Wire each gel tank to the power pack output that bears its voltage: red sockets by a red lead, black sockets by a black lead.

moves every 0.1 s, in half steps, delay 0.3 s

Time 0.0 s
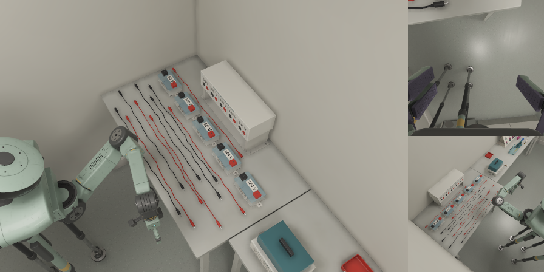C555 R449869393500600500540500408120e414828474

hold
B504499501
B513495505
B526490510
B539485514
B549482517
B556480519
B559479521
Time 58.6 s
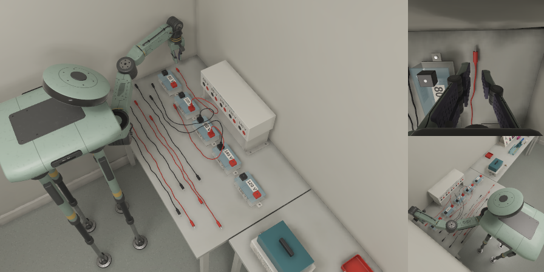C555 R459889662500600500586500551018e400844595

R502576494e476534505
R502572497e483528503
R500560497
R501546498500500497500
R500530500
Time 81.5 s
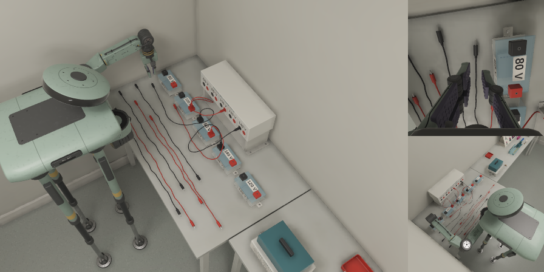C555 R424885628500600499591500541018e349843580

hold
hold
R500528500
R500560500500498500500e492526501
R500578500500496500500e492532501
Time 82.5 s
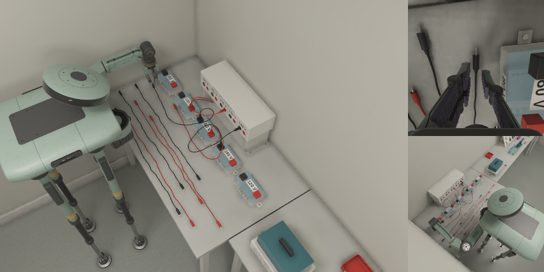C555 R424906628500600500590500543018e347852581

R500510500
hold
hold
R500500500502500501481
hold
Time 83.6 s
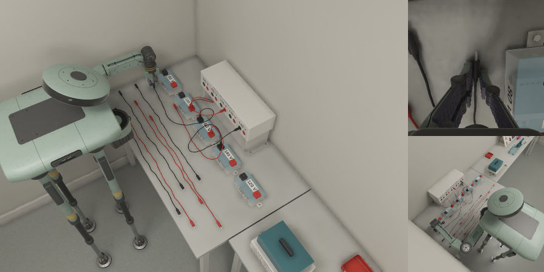C555 R424912628500600501590500543011e346857581

hold
hold
R503476492
R509450484
R513424475500510500500e507456498
R518412466497524500500
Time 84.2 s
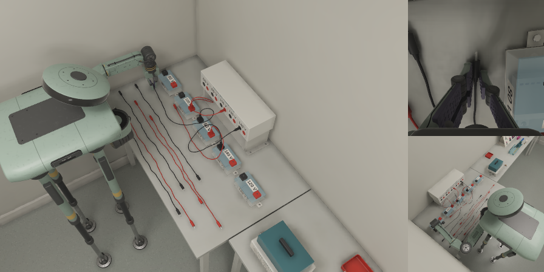C555 R424911628500600500590500543010e346857581

R525410459497532500500
R532414449500538500500e514444495
R541424441500542500500e519430491
R548434431500544500500e524444498
R555448428498544499500e529472508
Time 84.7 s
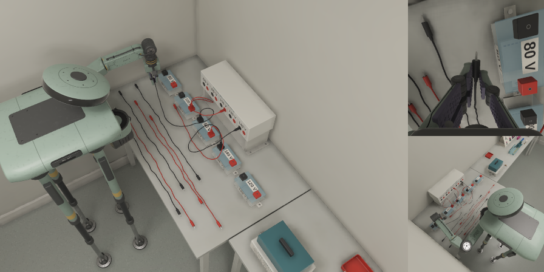C555 R428890619500600500596500526010e348847581

R557456425497546500500e535478513
R559460422497548500500
R561460420500548500500
R558462424500546500500
R561462423498546499500e557480517
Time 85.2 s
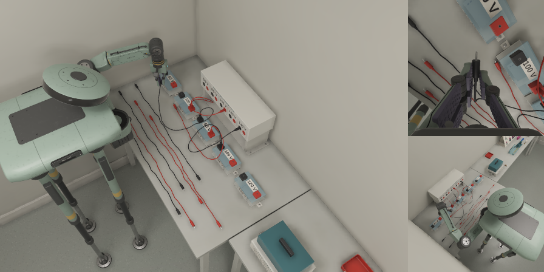C555 R442874600500600501599501484010e355835581

R568464434498546499500e569478518
R578470448498546499500e583482521
R586486484498544499500e590494523
R591504522500540500500
R585520550500538500500
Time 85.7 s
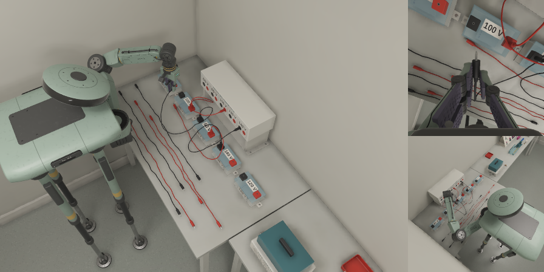C555 R459864580500600501582500443010e371829586

R577530561501536498500
R560536556501526498500e552526513
R548538543501514498500
R530534527
R519528519
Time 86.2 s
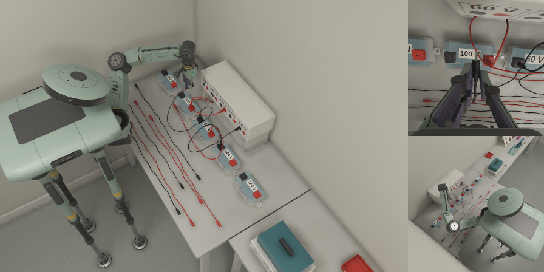C555 R481867587499600499557500418010e394832591

R510516510501500498500
R503506502
hold
hold
R502500504
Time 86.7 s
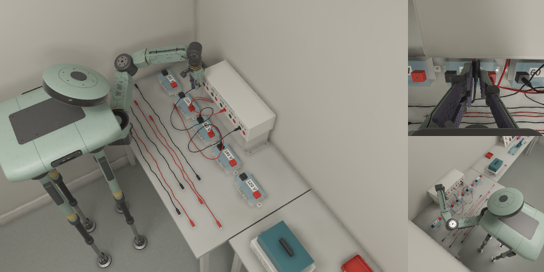C555 R488874593500600500554500416010e401837593

R507500508
R508500506
R508500506
R508500506
R510500507
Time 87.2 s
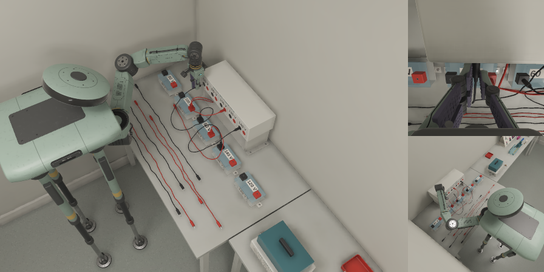C555 R489874593500600500554500416010e401837593

R511500505
R513500509
R516500512
R518500513501498498500
R518500513
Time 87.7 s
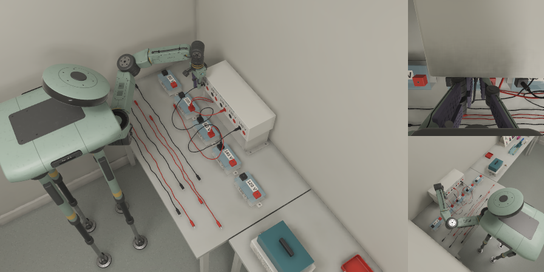C555 R491874595500600500554500416010e404837593

R515500511e510492497
R513500509
hold
R509500509
R504500505
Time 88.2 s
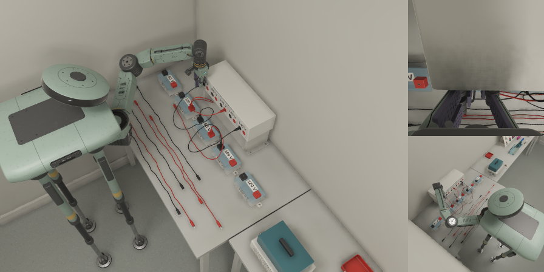C555 R493874596499600499554500416010e407837592

R500500503
R499500502
R499500502
hold
hold
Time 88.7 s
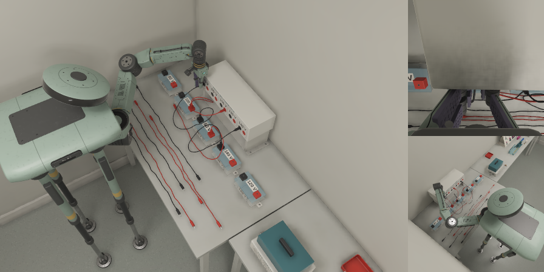C555 R493874596500600500554500416010e406837593

R499500502500500500510
R499500502500500500508
hold
hold
R498482499
R495452496
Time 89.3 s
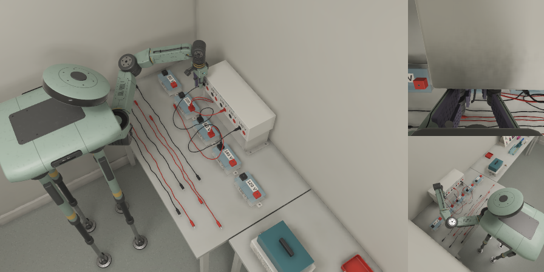C555 R493874596500600500554500416017e406837593

R481436491500492500500e489464487
R456440485500480500500
R440462481498466499494
R434494479497450498500
R435518480495438496500e420496494
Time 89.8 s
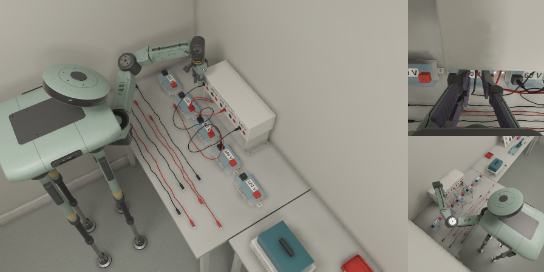C555 R491866595500600500556500417018e405833591

R443526483495438496500e423496491
R446530483495436496500e425498487
R447530484496438495500e427500484
R449530485498438496500e428496480
R449532485498436496500e429494475
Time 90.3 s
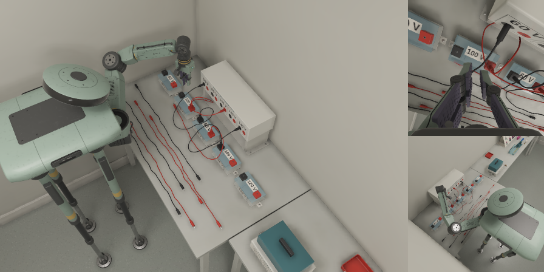C555 R475864590504600499587496451012e386829589

R451538486498438496500e436516483
R452544487499438494500e441534489
R461552489501442496500e449528488
R473558493500452497500e462514487
R485558497500468497500
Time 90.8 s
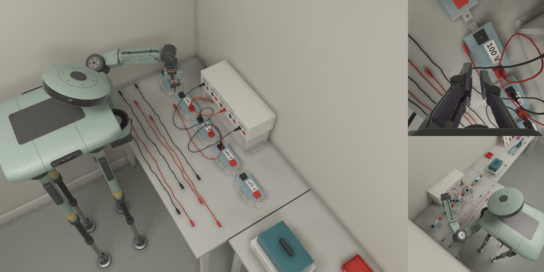C555 R461873586508600501599491507012e367830585

R496550499500486500500
R500536500
R502514501500500500500
hold
hold
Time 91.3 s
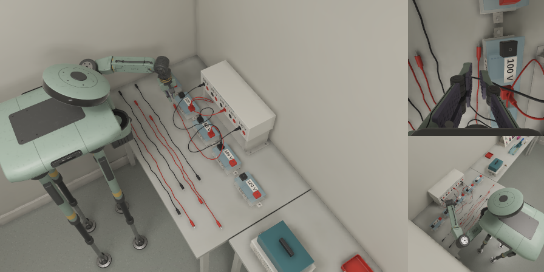C555 R454888585510599505590489543012e358836583

hold
R503528500
R506558502
R510578497e508526513
R513580492
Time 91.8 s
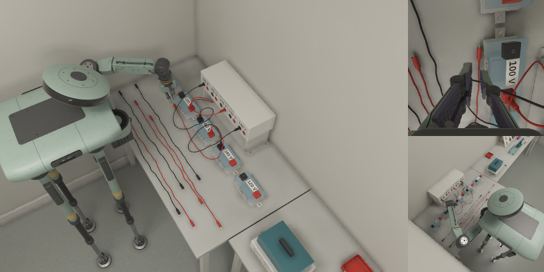C555 R454889585510599505590489543012e358836583

R520554475
R528526466
R525516469
R517520480
R509520491
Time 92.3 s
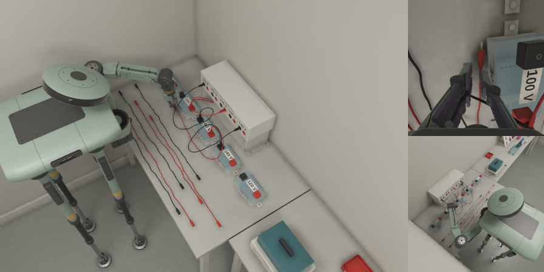C555 R458907583510599504590489543012e361843587

R504516498
hold
R500502500
R500500500500500500487
hold
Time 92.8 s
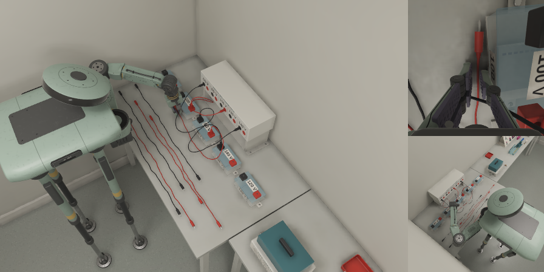C555 R462911578510599505590489543012e366844589

hold
hold
hold
hold
hold
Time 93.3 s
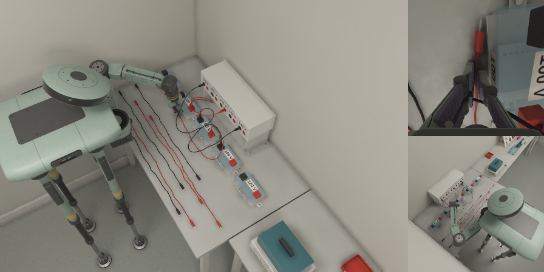C555 R462912578510599505590489543003e366845589

hold
hold
hold
R494482501499498502500e498482493
R486466499498494506500
R466470502496490509500
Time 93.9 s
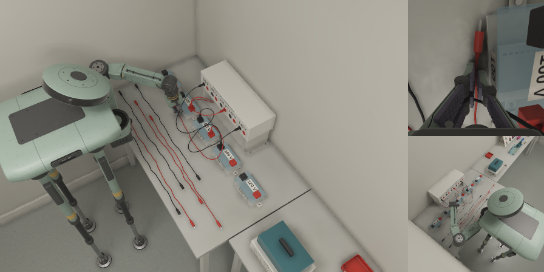C555 R462912578510599505590489543003e366845589

R451488506493486512500
R455510507492488511500
R468522504494492508500
R484526501498496506500
R494522501500498503515
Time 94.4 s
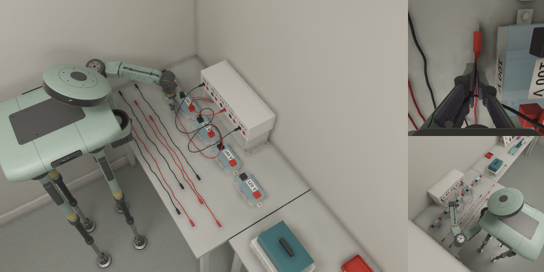C555 R455906578504600502587495549003e363840587

R500514500
hold
hold
hold
hold
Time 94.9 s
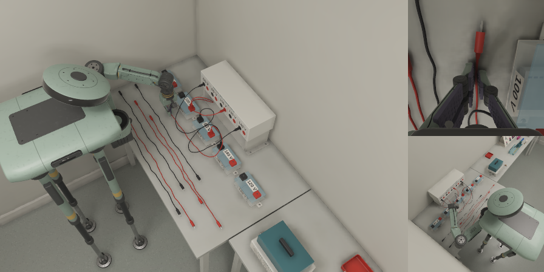C555 R451912579500600500585500553009e361842587

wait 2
R499476502
R498450503
R492432511e489468485
R487428521e486468482
R483434527e483476483
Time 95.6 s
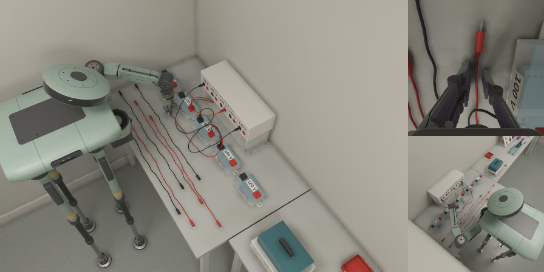C555 R451910579500600500585500552018e361842586

R480452530e483486485
R482464529
R486474522
R493486512
hold
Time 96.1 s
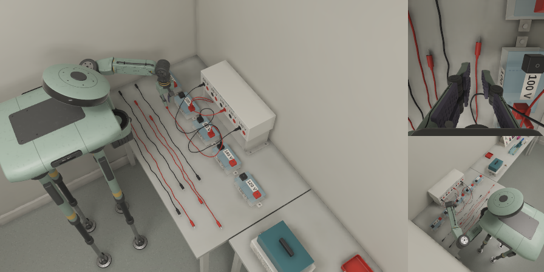C555 R447893585500600500585500553018e357835582

R500500500
hold
R500506500
R502530501500506500500
R503558502500514500500
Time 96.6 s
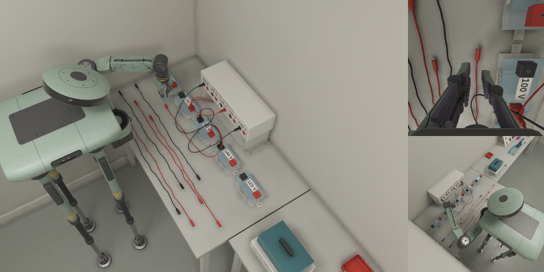C555 R446889588500600500585500553018e356834581

R502576501500514500500
R502574501500512500500e499534512
R502562501e500522507
R500546500
R500532500
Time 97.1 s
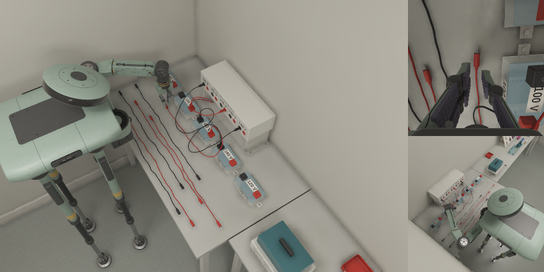C555 R446902588500600500589500545018e356840583

R501520498
R500510500
hold
R500500500
R500500500500500500482
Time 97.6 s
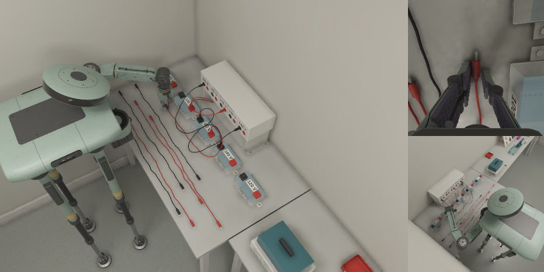C555 R446912588500600500590500544018e356845585

hold
hold
hold
hold
hold
hold
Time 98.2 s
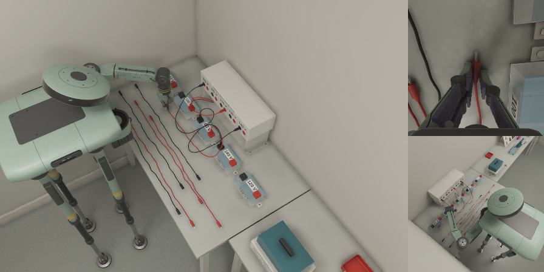C555 R446912588500600500590500544011e356845585

hold
R503476492
R507450483500504500500
R512428477500516500500
R516416472500528500500e518466499
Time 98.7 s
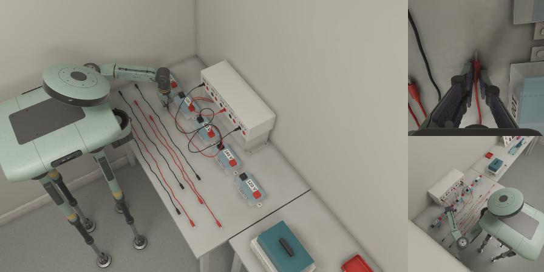C555 R446912588500600500590500544010e356845585

R521414468500540500500e522466501
R525416466498546499500e529472504
R528422466497548500500e536478509
R531428468499550502500e543480512
R535434466500550500500e549482514
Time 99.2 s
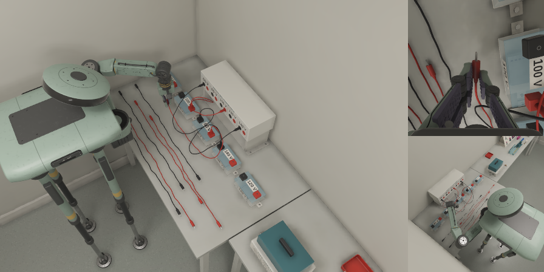C555 R450893582500600501597500526010e359838584

R538438466500550500500e552482513
R541444468500550500500e559484514
R550446472500550500500e567484514
R559454484500548500500e575486513
R566464501500548500500
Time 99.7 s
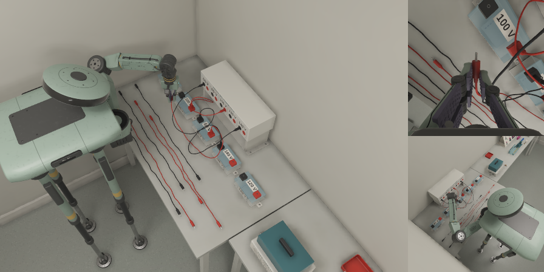C555 R458874572500600500598500481010e371832587

R570484523500548500500
R571504542500548500500
R569520555500548500500e564528514
R566530558501546498500e548512505
R555536550501532498500e533498499
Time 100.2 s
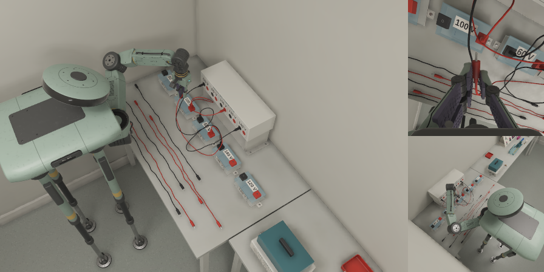C555 R474863570500600500579500439010e391831590

R543536539502518497500e526500499
R530532524
R519528514
R510516507
R502504504500500500500
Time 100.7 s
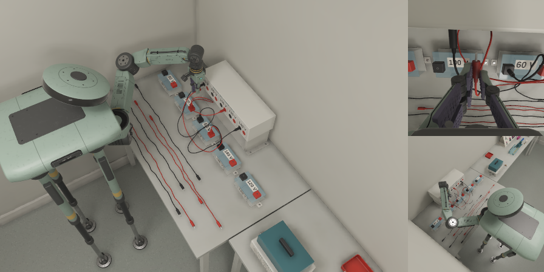C555 R490870583499600499554500416010e404834592

hold
R500500500
hold
R504500501
R508500503
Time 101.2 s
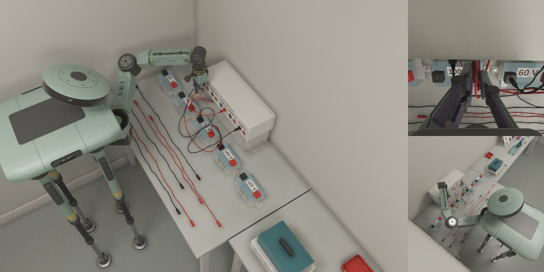C555 R493874585500600500554500416010e405836592

R509500504502500501500
R508500506
R508500506
R508500506
R511500505
R514500508
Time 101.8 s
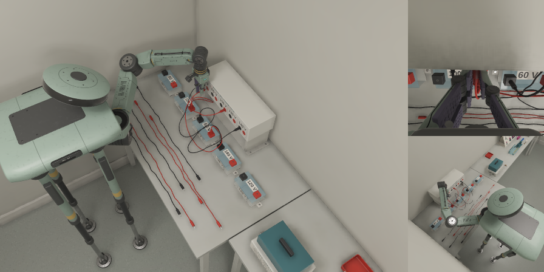C555 R494874586499600500554501416010e408836592

R516500512
R519500511
R519500511
R513500509
R513500509
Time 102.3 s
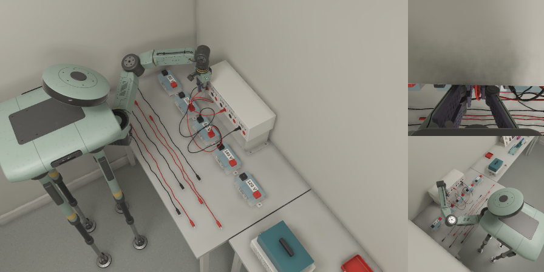C555 R497874588499600500554500416010e410836592

hold
R510500507
R505500504
R502500501
R500500500e488494499
